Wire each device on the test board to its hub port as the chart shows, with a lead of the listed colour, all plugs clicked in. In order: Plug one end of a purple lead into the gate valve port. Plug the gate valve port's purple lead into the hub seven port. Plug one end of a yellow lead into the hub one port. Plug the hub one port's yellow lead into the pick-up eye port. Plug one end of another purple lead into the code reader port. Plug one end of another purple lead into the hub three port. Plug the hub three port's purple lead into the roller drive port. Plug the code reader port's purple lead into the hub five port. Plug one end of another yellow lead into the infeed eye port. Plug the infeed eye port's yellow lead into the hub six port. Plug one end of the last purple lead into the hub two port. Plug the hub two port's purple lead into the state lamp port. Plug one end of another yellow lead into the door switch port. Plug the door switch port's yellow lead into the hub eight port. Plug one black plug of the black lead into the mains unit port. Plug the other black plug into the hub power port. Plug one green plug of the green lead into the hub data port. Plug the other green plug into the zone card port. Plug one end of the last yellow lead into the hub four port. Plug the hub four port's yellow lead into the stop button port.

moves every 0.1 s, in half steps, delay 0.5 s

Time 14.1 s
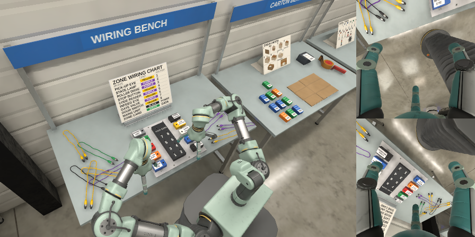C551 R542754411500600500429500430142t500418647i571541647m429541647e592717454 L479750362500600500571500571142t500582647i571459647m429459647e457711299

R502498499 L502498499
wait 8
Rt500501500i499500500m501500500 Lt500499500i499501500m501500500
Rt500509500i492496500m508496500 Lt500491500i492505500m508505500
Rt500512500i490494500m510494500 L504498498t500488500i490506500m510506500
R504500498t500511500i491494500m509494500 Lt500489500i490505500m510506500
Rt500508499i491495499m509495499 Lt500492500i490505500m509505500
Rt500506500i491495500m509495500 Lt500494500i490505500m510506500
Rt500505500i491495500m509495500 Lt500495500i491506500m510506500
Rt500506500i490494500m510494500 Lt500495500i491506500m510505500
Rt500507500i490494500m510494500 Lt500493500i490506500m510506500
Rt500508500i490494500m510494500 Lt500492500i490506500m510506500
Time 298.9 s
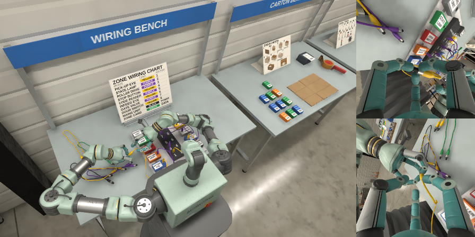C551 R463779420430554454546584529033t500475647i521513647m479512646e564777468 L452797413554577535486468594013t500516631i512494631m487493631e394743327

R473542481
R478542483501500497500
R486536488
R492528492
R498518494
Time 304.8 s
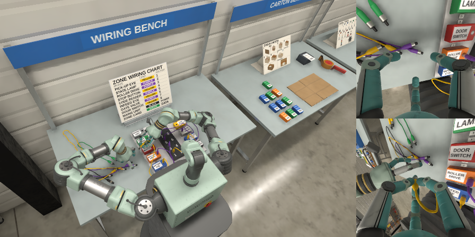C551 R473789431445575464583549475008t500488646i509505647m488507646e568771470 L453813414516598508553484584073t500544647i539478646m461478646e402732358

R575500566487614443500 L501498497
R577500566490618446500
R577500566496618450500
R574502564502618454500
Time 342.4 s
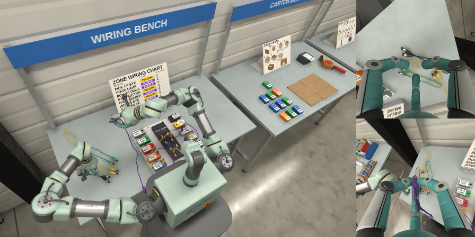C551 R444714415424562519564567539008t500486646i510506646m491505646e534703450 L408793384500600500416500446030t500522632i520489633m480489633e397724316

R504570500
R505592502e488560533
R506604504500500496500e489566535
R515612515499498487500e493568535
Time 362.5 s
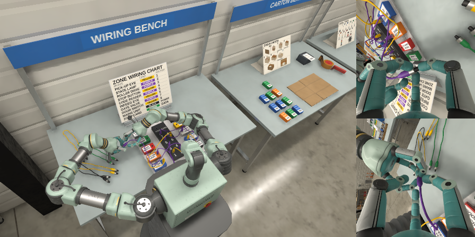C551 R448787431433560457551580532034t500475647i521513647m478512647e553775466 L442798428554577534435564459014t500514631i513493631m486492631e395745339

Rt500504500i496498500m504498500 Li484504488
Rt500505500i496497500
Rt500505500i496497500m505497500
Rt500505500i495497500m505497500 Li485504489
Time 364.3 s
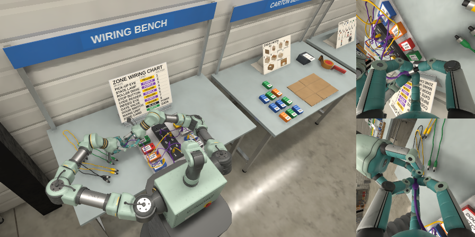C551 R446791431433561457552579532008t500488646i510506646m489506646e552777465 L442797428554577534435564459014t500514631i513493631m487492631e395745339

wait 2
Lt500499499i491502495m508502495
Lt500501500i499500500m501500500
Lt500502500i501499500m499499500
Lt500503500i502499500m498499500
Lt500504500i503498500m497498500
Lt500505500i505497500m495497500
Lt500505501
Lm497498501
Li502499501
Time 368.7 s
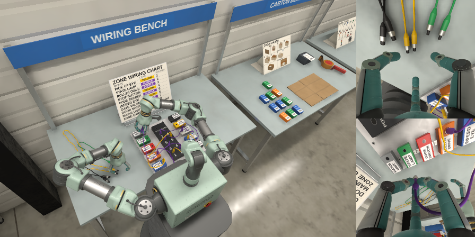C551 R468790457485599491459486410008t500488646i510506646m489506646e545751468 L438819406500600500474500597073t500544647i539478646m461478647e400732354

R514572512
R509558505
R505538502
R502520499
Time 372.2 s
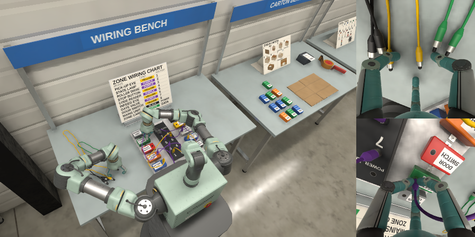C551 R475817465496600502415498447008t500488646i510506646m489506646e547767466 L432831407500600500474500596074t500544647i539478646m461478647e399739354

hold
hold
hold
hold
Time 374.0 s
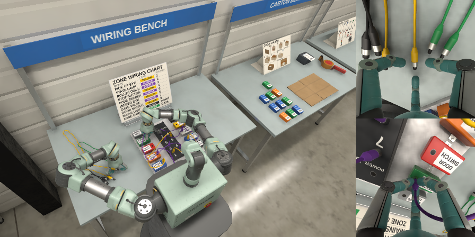C551 R475817465496600502415498447008t500488646i510506646m489506646e547767466 L432831409500600500466500594042t500529633i525485633m475485633e400740356

Rt499516492
L502504499t500498499
L502508499
L502512499
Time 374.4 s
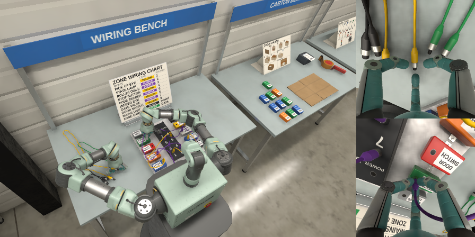C551 R475817465496600502415498447008t500488646i510506646m489506646e547767466 L432831409500600500466500594034t500528634i520488632m480488632e400740356

L502512499
L502510499
L500506500
hold
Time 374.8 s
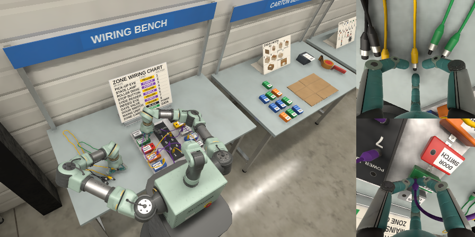C551 R475817465496600502415498447008t500488646i510506646m489506646e547767466 L432832409500600500466500594030t500523633i520488633m480489633e400740356

hold
Lt500496500i496503500m504502500
hold
Lt500496500i496503500m505503500
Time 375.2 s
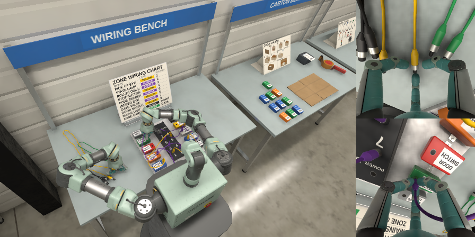C551 R475817465496600502415498447008t500488646i510506646m489506646e547767466 L432834409500600500466500594030t500523632i520488633m480489633e400741356

Lt500496500i496502500
Lt500501500i498501499m502501499
Lt500497498i494503496m505503496
Lt500495496i491505493m509505493
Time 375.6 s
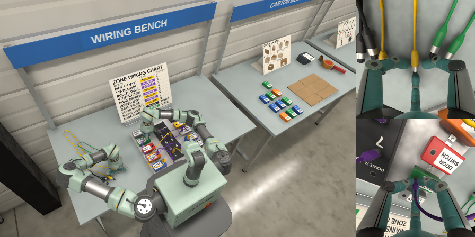C551 R475817465496600502415498447008t500488646i510506646m489506646e547767466 L432834409500600500466500594026t500521633i518489633m482490633e400742356

Lt500497498i495503497m505503497
Lt500497498i495504497m505502498
Lt500496497i494504496m505502497
Li494505496m505503497
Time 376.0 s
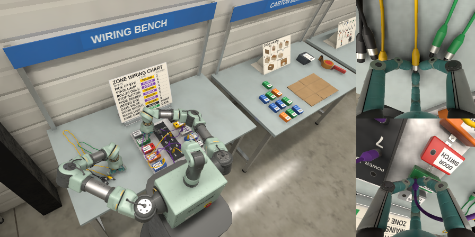C551 R475817465496600502415498447008t500488646i510506646m489506646e547767466 L432834409500600500466500594019t500518632i515491633m485492633e400742356

hold
Lt500496498m504502498
L502494499i495504496
L502486499
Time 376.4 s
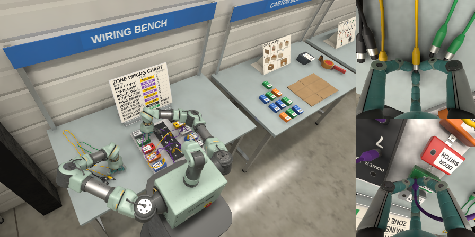C551 R475817465496600502415498447008t500488646i510506646m489506646e547767466 L432834409500600500466500594014t500517631i513492631m488493630e400742356

L502470499
L502456499t500495497i494505495m505502497
L503450501t500494497i492506494m507504496
L503456501t500493496i491507493m507504495
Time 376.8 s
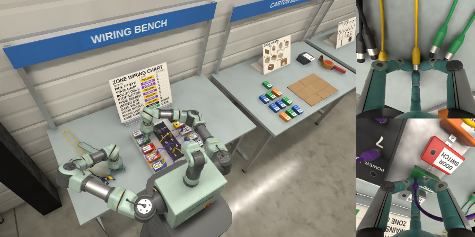C551 R475817465496600502415498447008t500488646i510506646m489506646e547767466 L432834409500600500466500594014t500517631i512492631m489494630e400742356

L503468501
L502482499
Lt500492495i491507492
Li490508492
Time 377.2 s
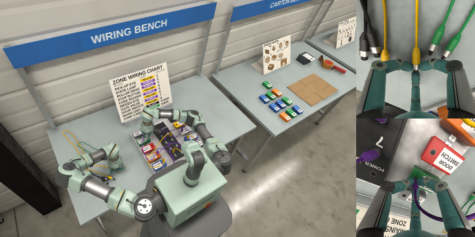C551 R475817465497600502415498447008t500488646i510506646m489506646e547767466 L432831409500600500466500594014t500517631i512492631m489494630e400740356

hold
Rt499516491i481488487 Lm507503497
Li490509491
hold
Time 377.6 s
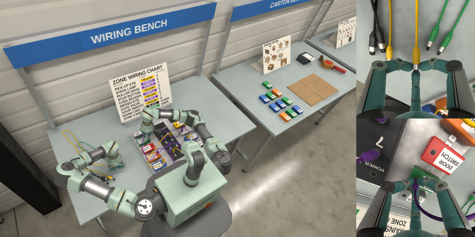C551 R475817465496600502415498447008t500488646i510506646m489506646e547767466 L432826409500600500466500594013t500517631i512493631m490495629e400737354

hold
L500498500
hold
hold
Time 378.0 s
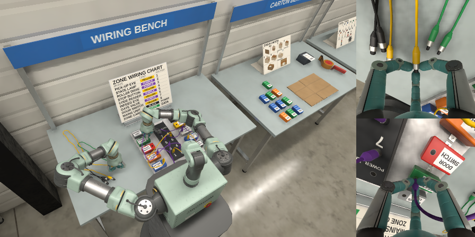C551 R475817465496600502415498447008t500488646i510506646m489506646e547767466 L432825409500600500466500594012t500517631i512493631m490494629e400737354

hold
hold
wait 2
R503508497
R503502497
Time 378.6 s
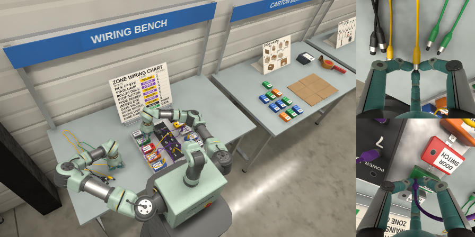C551 R475817465496600502415498447008t500488646i510506646m489506646e547767466 L432825409500600500466500594012t500517631i512493631m490494630e400737354

R503496497
R503492497
R503490497 Lt500491494i490510490m505503497
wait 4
Rt499511494i487492492m514492491 L499490498503500501500
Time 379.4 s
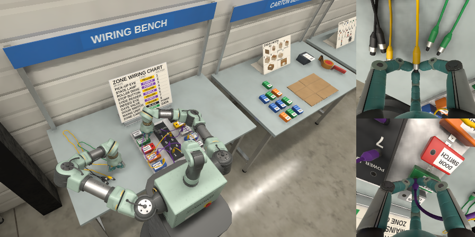C551 R475817465497600502415498447008t500488646i510506646m489506646e547766466 L432826410500600500466500594012t500517631i513493631m490494630e400737354

R504492498t500503499i497498498m504498498 L492480497506500500500
Rt500499500i501500500m499500500 L476456495516500498500
Rt500498500i502501500m498501500 L458430492527500493500
Rt500497499i502501499m497501499 L441406488537500489500
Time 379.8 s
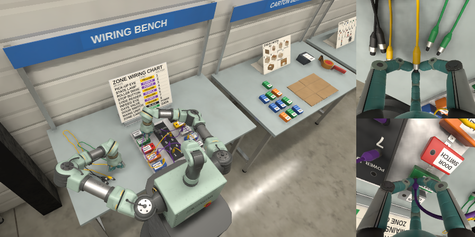C551 R475817465497600501415498447008t500488646i510506646m489506646e547766466 L432826410500600500466500594012t500517631i513493631m490495630e400736354

Rt500495499i505503499m495503499 L429390486542500487500e476484354
Rt500495500i505503500m495503500 L425384486547500487500e484490346
R502494499t500496501 L423380486548500486500m504503498
R504484498 L424380488548500486500
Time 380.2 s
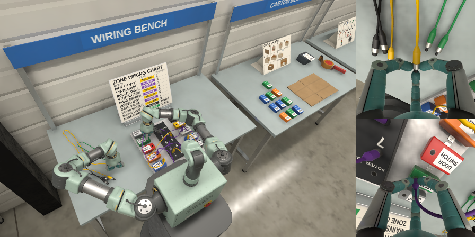C551 R475816465497600501415498447012t500486646i512507647m487507647e547766466 L430822410501600504466496594012t500517631i513493631m490495630e399736352

R504468498 L424378488548500486500
R504450498t500499500i501501500 L426378488549500488500
R502436499 L427376487549498488500
R503420501 L434374488549498488500
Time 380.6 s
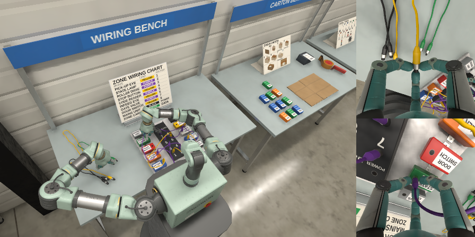C551 R475816465497600502415498447023t500480646i517509646m482510646e547766467 L418804408508595529465475590012t500517631i513493631m490495630e395733324

R504412498 L443370489548500486500
R503412501 L453366491548500486500
R504422498t500496500i503502500m497502500 L462364492548500486500t500491493i490511489m504502498
R504444498 L466362492549500488500
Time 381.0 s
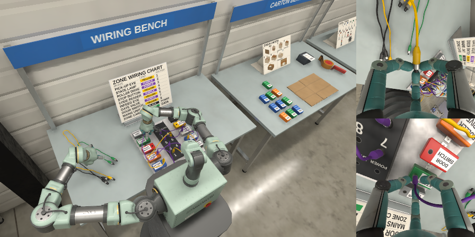C551 R475810465497600502415498447025t500479646i518510646m482510647e547762467 L406786407514584553463455581012t500517631i512493631m490495630e396736305

R504466498i503502500m497502500 L469362493549500488500
L469362493549500488500
L469362493548500486500
L469362493548500486500
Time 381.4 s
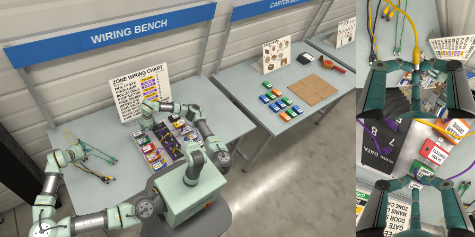C551 R475799465497600502415498447026t500479646i518511646m482510647e546755468 L399768406519569570459441570012t500517631i512493631m490495630e398738297

L469364493548500486500
L476370495543500489500e502484504
L481380495533500491500e498480512
L490392498522500495500
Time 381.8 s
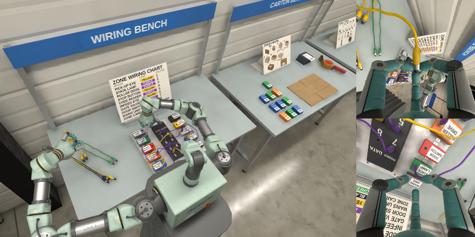C551 R475794465497600502415498447034t500475646i521512646m478512647e546750468 L393747406523548585455428553012t500517631i512493631m490495630e400740292

L497404497
L502412499506500500500
L504416498
L504418498
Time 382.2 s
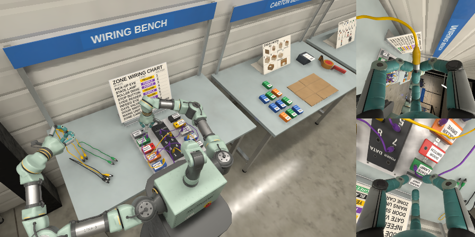C551 R475794465497600502415498447034t500475646i522513646m478512647e546750468 L388724405525522594449420533012t500517631i512493631m490495630e400739291

L504418500i490512489m503501499
L504418500
L506418500
L506420498
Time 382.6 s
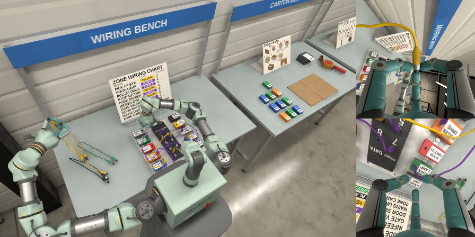C551 R475794465497600501415498447034t500475646i522513646m478512647e546750468 L387710405526517595448419528012t500517631i512493631m490495630e400735294

L506422498
L504436498
L504448500
L504468500
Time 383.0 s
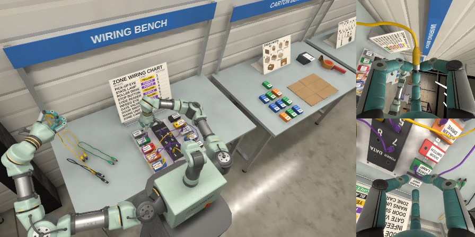C551 R475794465497600502415498447034t500475646i522513646m478512647e546750468 L387700405526517595448419528013t500517631i512493631m489495631e399731297

hold
hold
hold
hold
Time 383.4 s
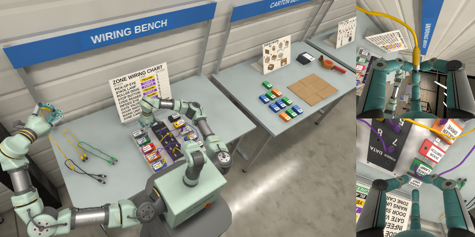C551 R475794465497600502415498447034t500475646i522513646m478512647e546750468 L387688405526517595448419528013t500517631i512493631m489494631e400723303

hold
hold
L506496498
L507496497
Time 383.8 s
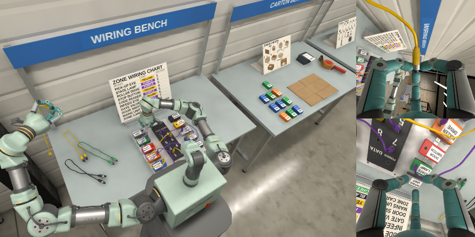C551 R475794465497600501415498447034t500475646i522513646m478512647e546750468 L387686405526517595448419528013t500517631i512493631m489494631e400722304

hold
hold
hold
hold
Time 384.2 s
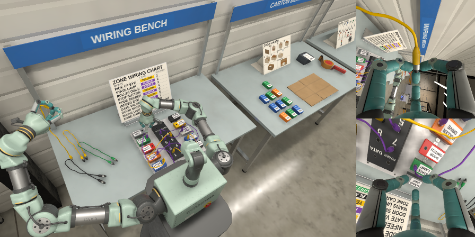C551 R475794465497600501415498447034t500475646i522513646m478512647e546750468 L387686405526517595448419528013t500517631i512493631m489494631e400722304

hold
hold
hold
L507496495
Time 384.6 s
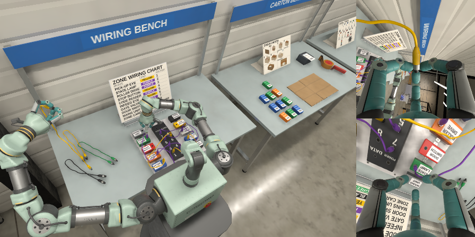C551 R475794465497600502415498447034t500475646i522513646m478512647e546750468 L387686405525517595448419528013t500517631i512493631m489494631e400722303

L511496489500502500500
L519496473500504500500
L529496455500508500500
L540496440499512498500
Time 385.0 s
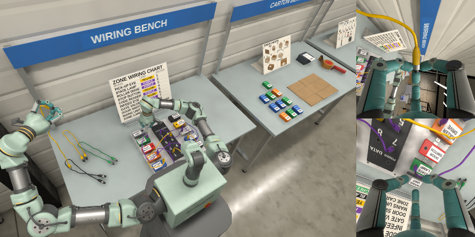C551 R475794465497600501415498447034t500475646i522513646m478512647e546750468 L387686405525517595448419528013t500517631i512493631m489494631e400722303

L546496429499514498500
L548496424499514498500
L550496423499516498500
L550498423499516498500
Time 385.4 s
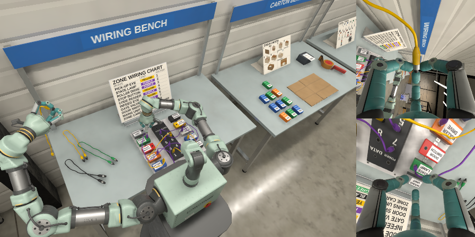C551 R475794465497600501415498447034t500475646i522513646m478512647e546750468 L389686403526517595448419529013t500517631i512493631m489494631e400723302

L550498423497516499500
L550498423499516498500e510518461
L550498423497516499500
L550498423498516496500
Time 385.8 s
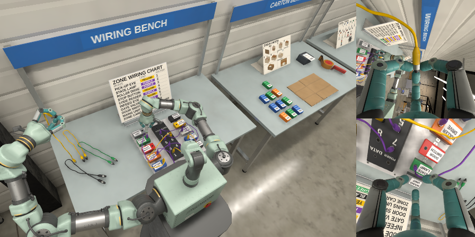C551 R475794465497600501415498447034t500475646i522513646m478512647e546750468 L395686393533517593449420532013t500517631i512493631m489494631e401726297

L550498423499516498500
L546502427499514498500
L542510435499512498500
L534530451497510499500
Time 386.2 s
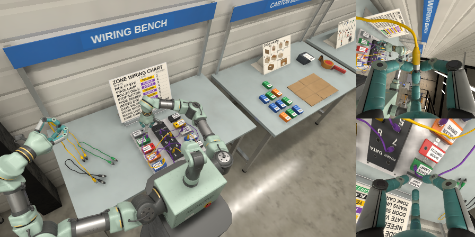C551 R475794465497600501415498447034t500475646i522513646m478512647e546750468 L403686380541517590452421537013t500517631i512493631m489494631e402730289

L524548469
L515554483
L510548492500502500500
L505532496
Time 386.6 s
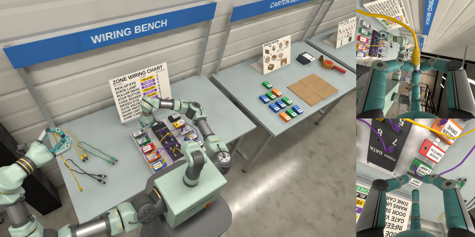C551 R475794465497600501415498447034t500475646i522513646m478512647e546750468 L410687368548517586453422541013t500517631i512493631m489494631e404734284

hold
hold
L504500500
hold
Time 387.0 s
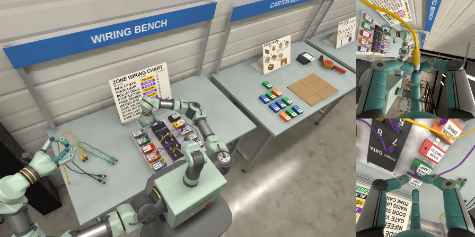C551 R475794465497600501415498447034t500475646i522513646m478512647e546750468 L413694364550517585454422543013t500517631i512493631m489494631e405740279

hold
hold
hold
L504504498
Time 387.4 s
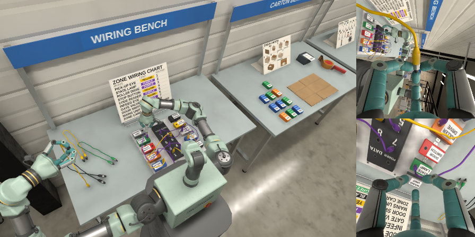C551 R475794465497600501415498447034t500475646i522513646m478512647e546750468 L413696364551517585454422543013t500517631i512493631m489494631e406742278

L504514498
L504542498
L504570498
L504598500502502504500
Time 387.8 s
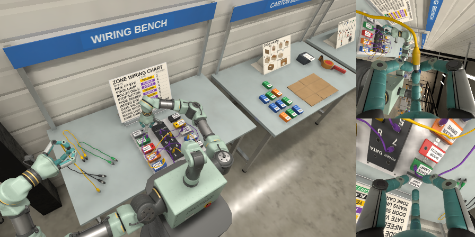C551 R475794465497600501415498447034t500475646i522513646m478512647e546750468 L413697364551517585454422543013t500517631i512493631m489494631e406742278

R500496496498496501500 L508614503502504510500e526558463
R496492486498480505500 L512626519505510528500e519544473
R489488474496460512500 L521634535509518548500e512532486
R482482458496430521500 L527640556515530572500e496504506
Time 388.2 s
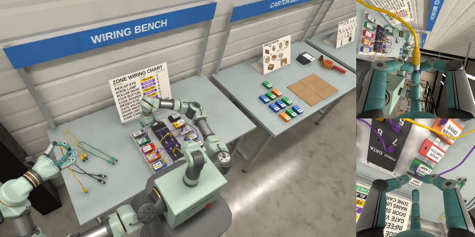C551 R475794465497600501415498447034t500475646i522513646m478512647e546750468 L413700364551517585454422543013t500517631i512493631m489494631e406743277

R474476443496406528500 L535644568519540587500e487488521
R467472431499390535500 L538646575523550597500
R465470426501382539500 L539646579526558600500
R463470422507380543500 L537646580527564597500
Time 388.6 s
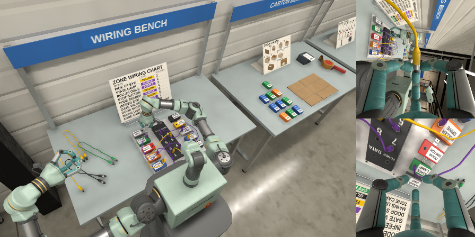C551 R474793463495600500419496441034t500475646i522513646m478512647e546750468 L413721366552520583464417543013t500517631i512493631m489494631e411753271

R463470422511380547500 L539648579528570594500t501491495m504501498
R463468422517382551500 L537648580529574590500
R463468422520384554500 L539648579530578587500
R463468422526386557500 L540646581529582581500e455452622
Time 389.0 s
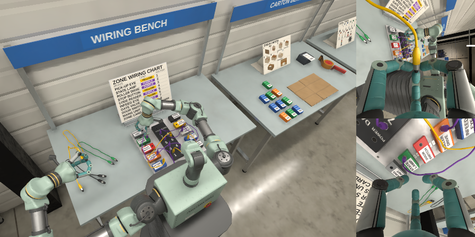C551 R469790454481598493461486409034t500475646i522513646m478512647e547752468 L418743377556538573516408535013t500517631i512493631m489494631e408750274

R463470422531390559500 L539646579530586577500e459456641
R463470422537392563500 L538636575526586567500
R463472422540396566500 L532624567522580558500
R463470422545400568500 L527592549517560541500
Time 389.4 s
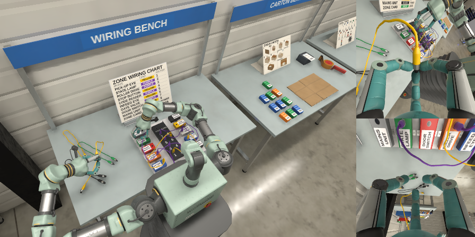C551 R463786443467593483518489402034t500475646i522513646m478512647e547754468 L423764388558554560561422511013t500517631i513493631m490494631e404745282

R462470423549404571500 L517558532511540526500
R462474425552408574500 L511526515
R460480425556412577500 L506508504503508507500t500492495i492510491m502501499
R459496437557418574500 Lt500494497i493508493m500500501
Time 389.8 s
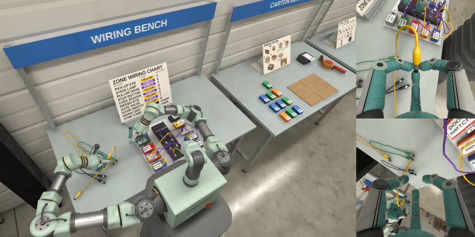C551 R456781430450582472573522435034t500475646i522513646m478512647e547758468 L429789401557572541582456464013t500517631i513493631m490494631e396737307

R457510449555430570500
R465516467542448554500e489554483 Lm501500500
R476514479529466538500e492544486
R489508489516482522500e497524493
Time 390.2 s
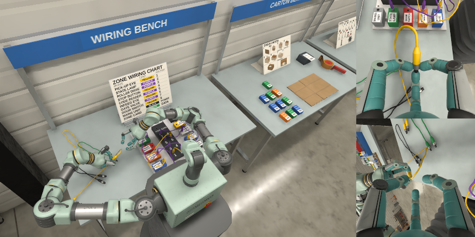C551 R450777419439571465579558479034t500475646i522513646m478512647e545761467 L431797405555576534578466448013t500517631i513493631m490494631e395737315

Re498512496
hold
hold
hold
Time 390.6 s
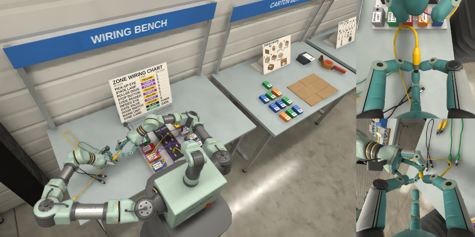C551 R443778412430558458554581523034t500475646i522513646m478512647e543768465 L431797405554576534579468447013t500517631i512493631m489494632e395737315

hold
hold
L502498499
Lm501501498
